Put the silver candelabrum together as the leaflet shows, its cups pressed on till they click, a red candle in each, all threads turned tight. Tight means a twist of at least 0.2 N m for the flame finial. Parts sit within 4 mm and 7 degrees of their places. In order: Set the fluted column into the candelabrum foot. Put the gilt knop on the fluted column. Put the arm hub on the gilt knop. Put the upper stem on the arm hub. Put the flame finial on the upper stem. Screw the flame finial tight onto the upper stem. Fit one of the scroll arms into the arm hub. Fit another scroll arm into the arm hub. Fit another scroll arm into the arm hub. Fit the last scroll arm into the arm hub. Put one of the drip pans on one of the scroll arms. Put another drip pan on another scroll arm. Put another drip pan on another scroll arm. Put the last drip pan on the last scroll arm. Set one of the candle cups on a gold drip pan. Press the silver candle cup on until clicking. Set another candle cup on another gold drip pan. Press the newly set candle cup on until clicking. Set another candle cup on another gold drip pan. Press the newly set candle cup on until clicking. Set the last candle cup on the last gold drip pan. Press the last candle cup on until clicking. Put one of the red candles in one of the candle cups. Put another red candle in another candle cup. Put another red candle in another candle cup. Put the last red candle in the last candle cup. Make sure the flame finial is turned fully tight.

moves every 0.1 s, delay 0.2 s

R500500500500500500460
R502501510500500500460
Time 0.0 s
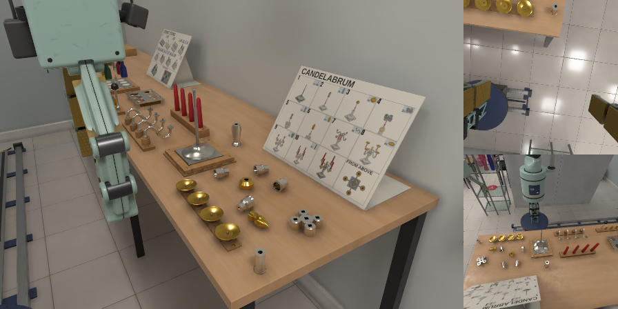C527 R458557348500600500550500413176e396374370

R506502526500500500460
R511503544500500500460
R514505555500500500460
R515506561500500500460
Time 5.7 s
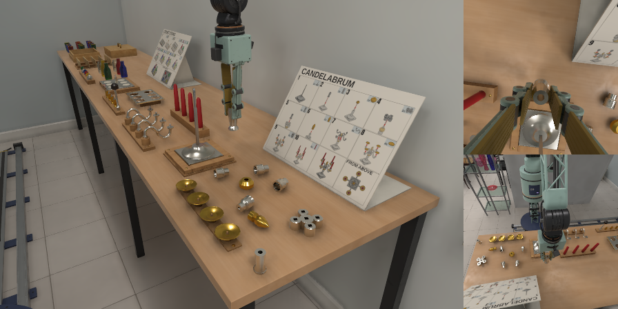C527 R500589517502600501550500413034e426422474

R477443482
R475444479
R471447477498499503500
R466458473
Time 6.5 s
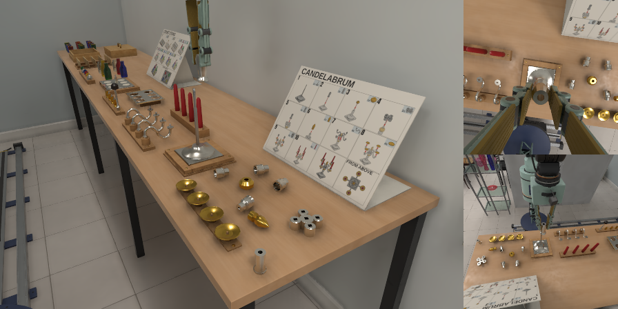C527 R477544499502600501551500414034e398382456

R498505499
R499499499500500500500
hold
R500501500
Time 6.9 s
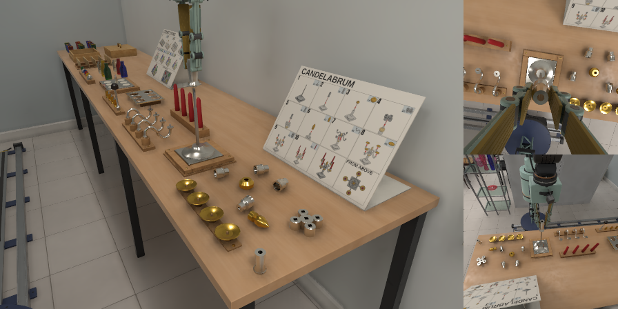C527 R473548496499600499551500414034e398382455

R500504500
R500508500
R500509500
R500510500
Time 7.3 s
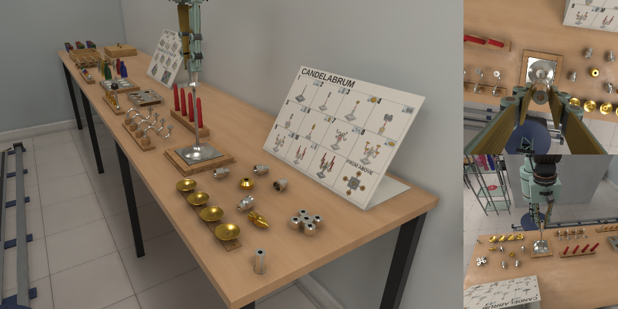C527 R473548496500600500551500414034e399382455

R500518500
R500528500
R500536500
R500538500501500499500
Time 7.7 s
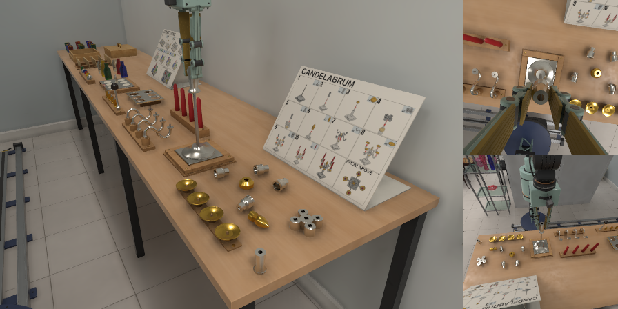C527 R473554496500600500551500414034e401385457

R500540500
R499539500
R500539500
R500539500
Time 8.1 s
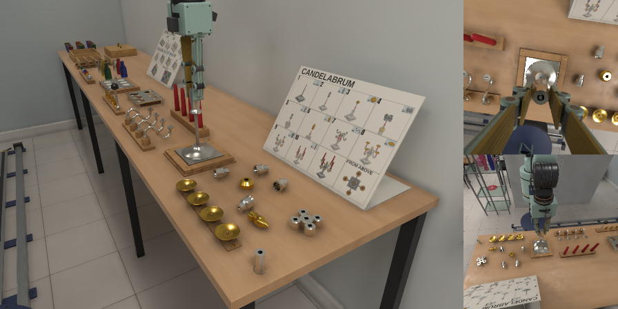C527 R473571496499600500551500414034e409394461

R500538500
R500534500
R500525500
R499515500
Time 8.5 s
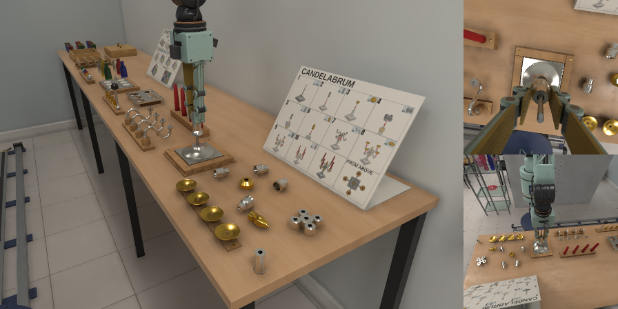C527 R473589496500600500551500414034e417405466

R499506500
hold
hold
R500501499500500500526
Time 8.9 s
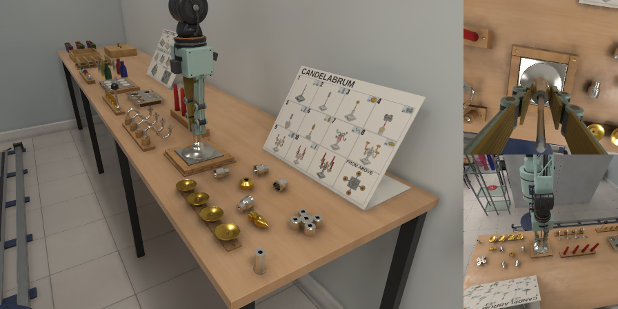C527 R473596496500600500551500414034e420410467

hold
hold
hold
hold
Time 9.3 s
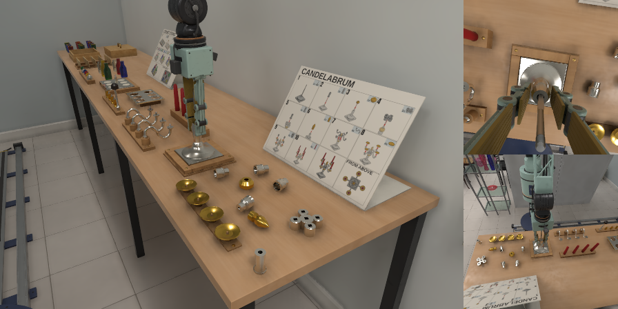C527 R473597496500600500551500414040e421410467

hold
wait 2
R503485501
R507470502500501500500
R518460503499503500500
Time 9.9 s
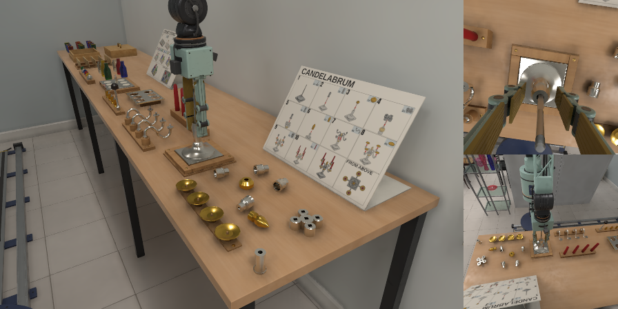C527 R473596496500600500551500414060e421410467

R532462504499504501500
R545471502500504501500
R552482498500505500506
R555498492500505500500
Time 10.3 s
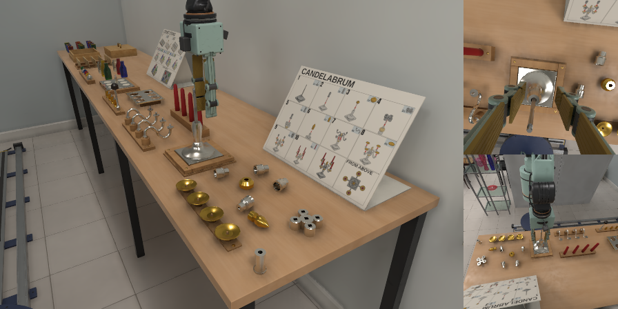C527 R483580497500600500547500412060e417403464

R554509483500506500500
R546520472501506499500
R537527463501506498500
R524529456500506497500
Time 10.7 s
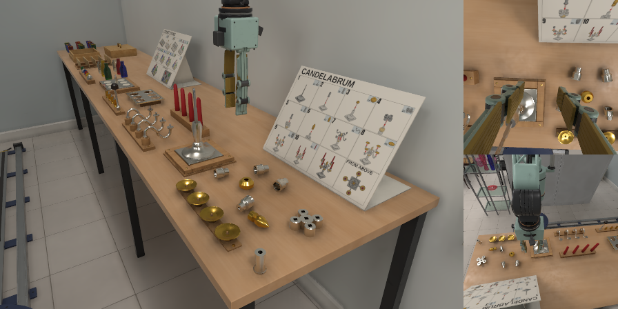C527 R506579491498600500540500408066e427412459

R514531452500506497500
R504532451500506498500
R497532450500505498500
R492530454499504498500
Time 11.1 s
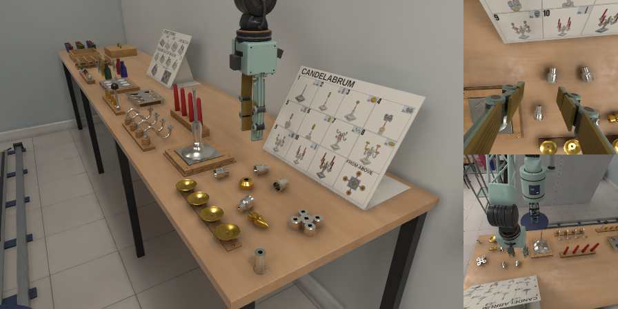C527 R514591475499600500533501405066e437422448

R489529459499503499500
R491526472
R493520483499501500500
R496510493
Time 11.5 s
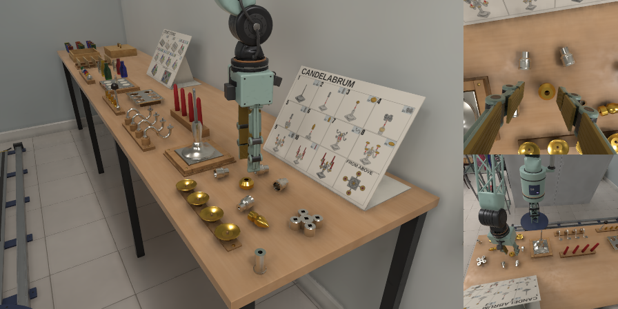C527 R511606453500600501526501403066e442425437

hold
hold
hold
R500512500
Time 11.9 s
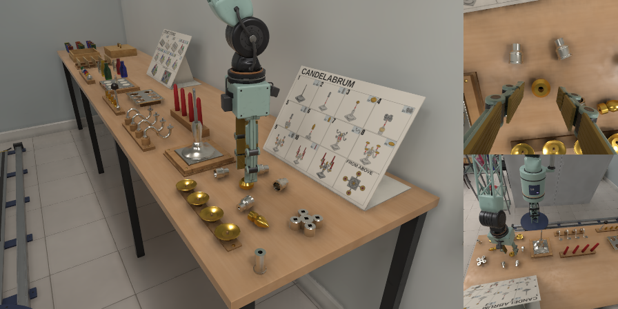C527 R509609450500600501526501403066e444428435

R500522500
R501523500
R500515500
R500508500
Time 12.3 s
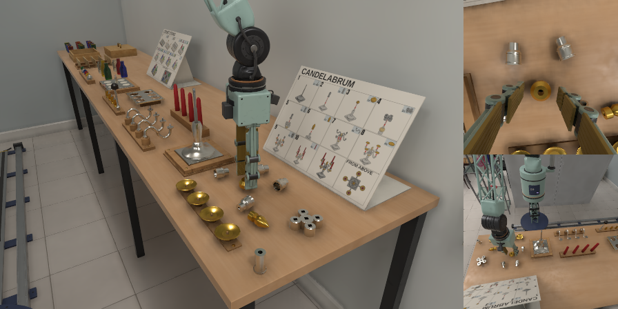C527 R510616450499600500526500403066e446432436

hold
R500499500
R500499500500500499460
R500500500500500500460
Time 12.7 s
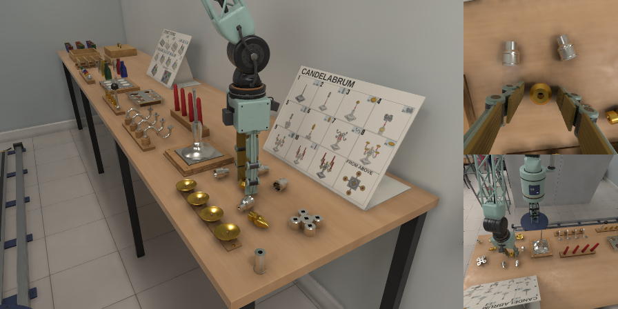C527 R510619450500600500526500403066e448435436

R499500500500500500460
hold
R500500500500500500460
R500499500500500500460
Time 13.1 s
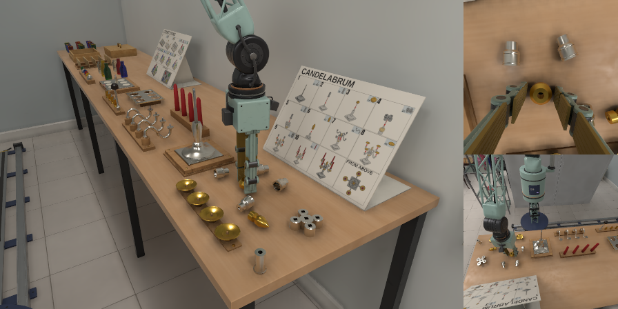C527 R510619450500600500526500403054e448435436

hold
R500500500
hold
hold
hold
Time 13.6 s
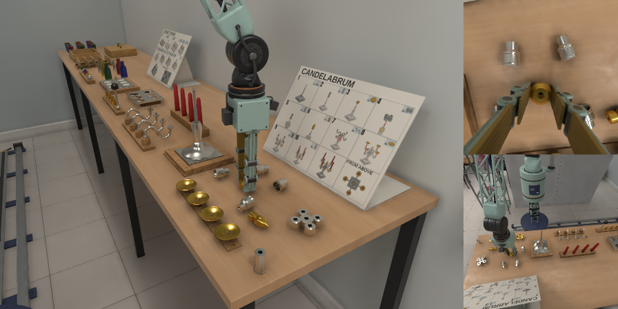C527 R510619450500600500526500403040e448435436

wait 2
R499484501500503500500
R497467504500506500500
R491452509500510500500
R488448516500514501500
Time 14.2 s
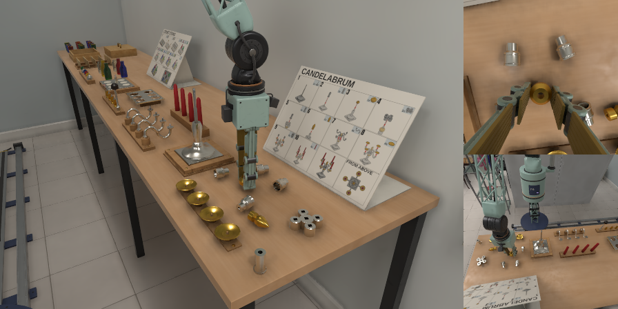C527 R509614451501600500522500403040e447433436

R482447522499518502500
R479448525499521502500
R476452529500524502500
R473454531500525502500
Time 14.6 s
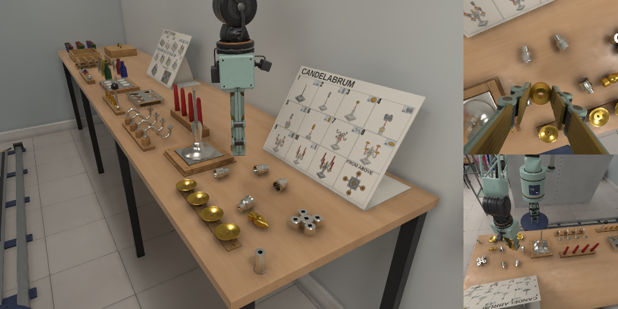C527 R503592458502600500499500400040e435415439

R472457534500524502500
R471459536500524502500
R470461537501523502500
R468464538501521502500
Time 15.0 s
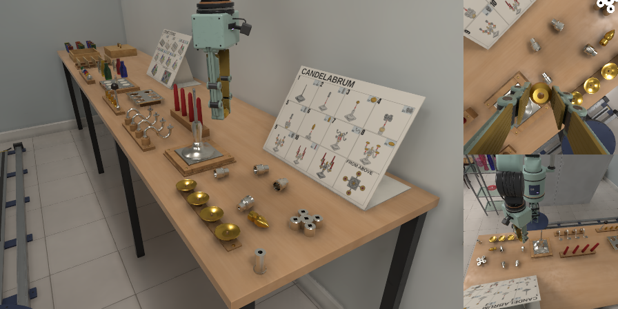C527 R492572472502600499462500407040e421398445

R467470539501518502500
R469478538501515502500
R477494529500510502500
R486507518501505502500
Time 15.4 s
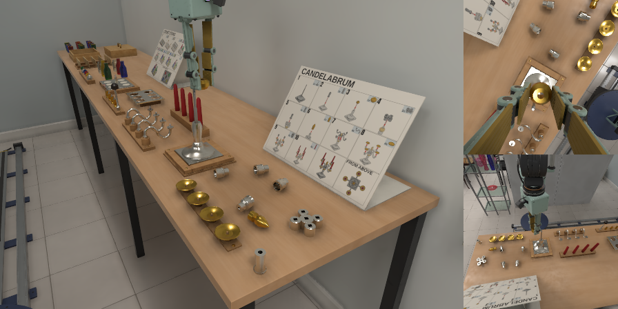C527 R478557489502600500436501423040e406387453

R494509508
R498503502
hold
hold
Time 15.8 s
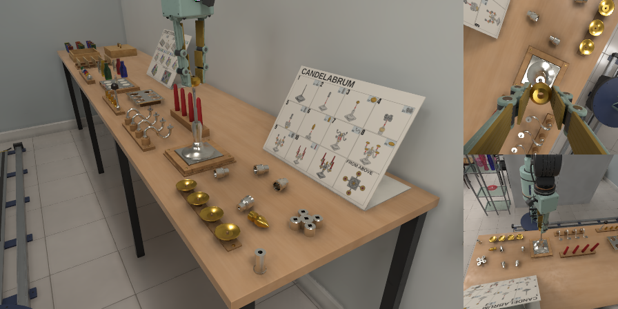C527 R473558496500600500431500428040e403386458

R500504500
R500507500
R500510500
R500510500
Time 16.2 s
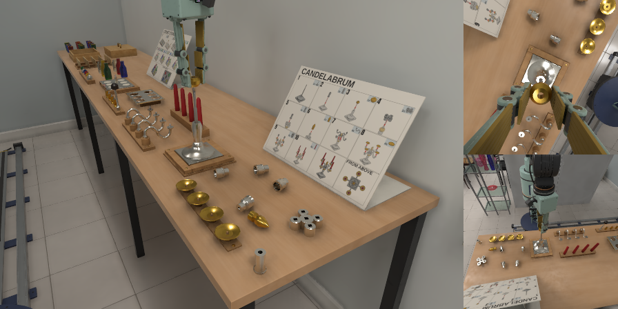C527 R473559496500600500431500428040e403387458

R500517500
R500527500
R501534500
R500537500
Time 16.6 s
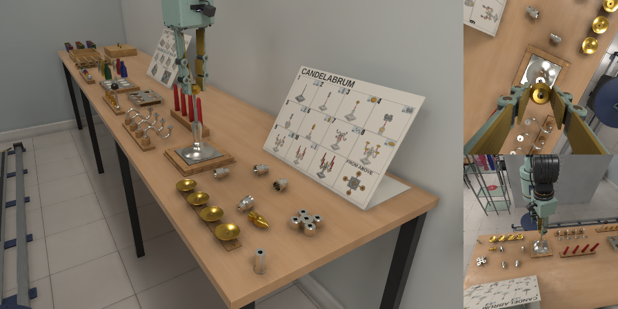C527 R473564496500600500431500428040e406390459

R500536500
R500532500500500499500
R500523500
R500514500
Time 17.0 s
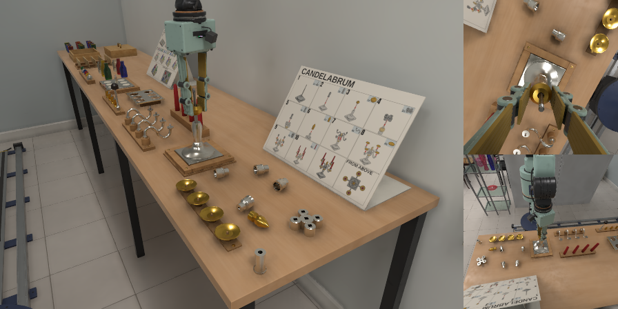C527 R473582496499600500431499428040e413399463

R499507499
hold
R500501500
hold
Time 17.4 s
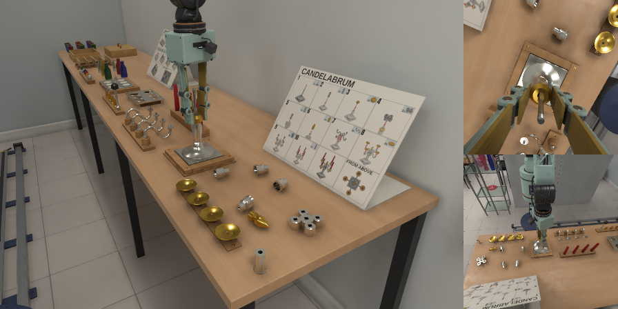C527 R473587496500600500431500428040e416404465

R500501500500500500525
hold
hold
hold
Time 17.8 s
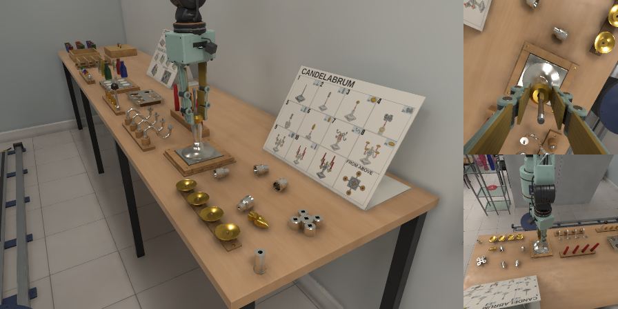C527 R473587496500600500431500428043e416404465

hold
hold
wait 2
R507490492
R515481481
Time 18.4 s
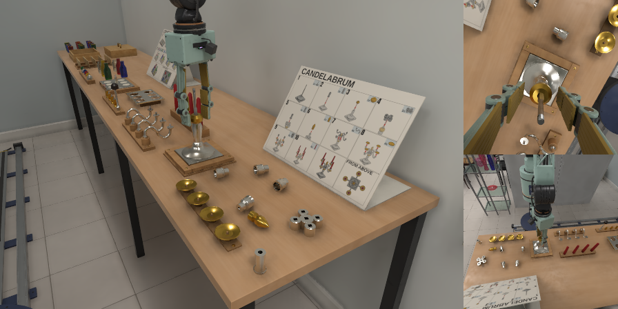C527 R473588496500600500431500428065e417404465

R526482467
R534492458500499501517
R539500453
R539504451500499500500
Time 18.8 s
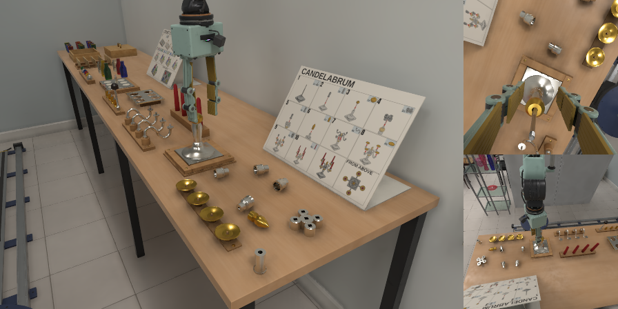C527 R481581486500600500431500428065e417401458

R539507451
R539509451499499499500
R539510452499498498500
R538512453499498498500
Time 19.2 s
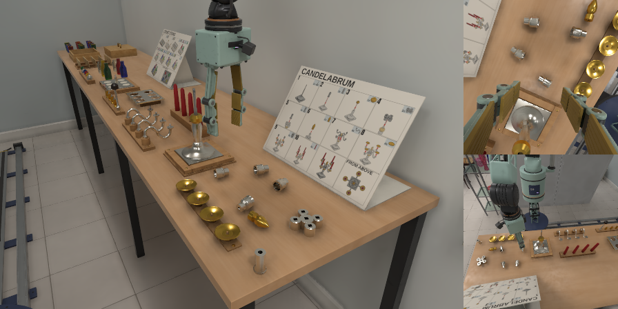C527 R498583464499600501432500427082e427405443

R539513453
R539515452499499499500
R538516453499498498500
R537518454
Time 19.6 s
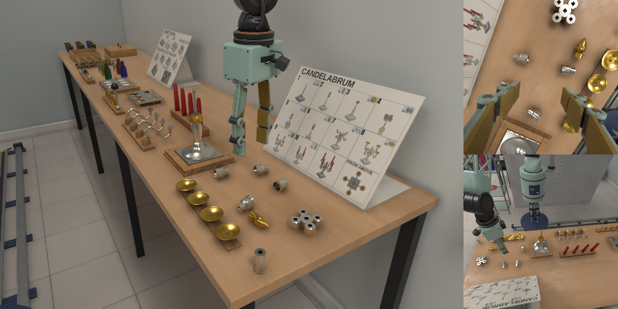C527 R514588443498600501434500425082e437414429

R537519454498499498500
R537523454498499498500
R535527458
R531529463499499497500
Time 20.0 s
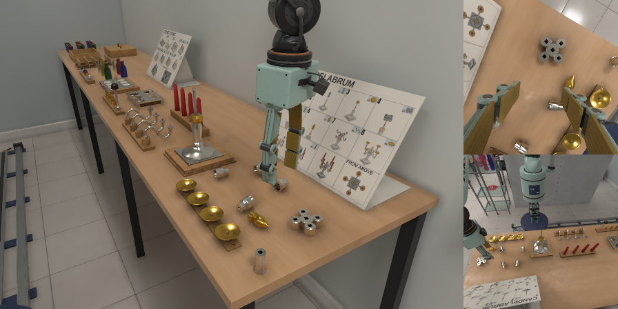C527 R531596422498600501436499423082e447427416

R521528474
R512524486
R505513496
hold
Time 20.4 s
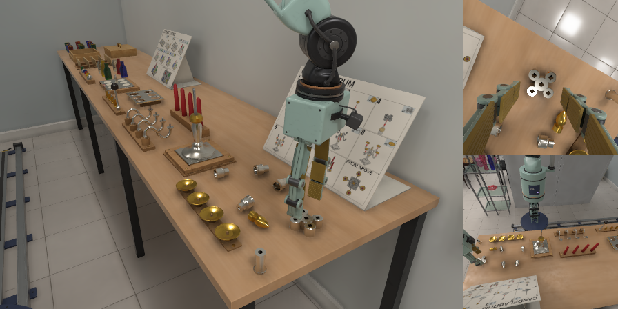C527 R541608407498600501437499423082e455443406

R499500501
hold
hold
hold
